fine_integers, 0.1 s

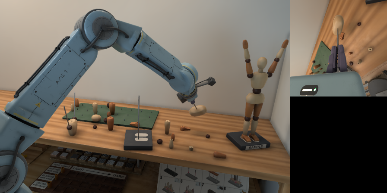R 632 -404 196, 72 -16 -67, -59 -66 -47, 3. Camera -297 -430 541, 91 22 -34, 24 -97 2
63204,-40403,19641,-24328,11998,-11670,314

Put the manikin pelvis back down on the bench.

63769,-38708,21415,-26066,10430,-10551,0
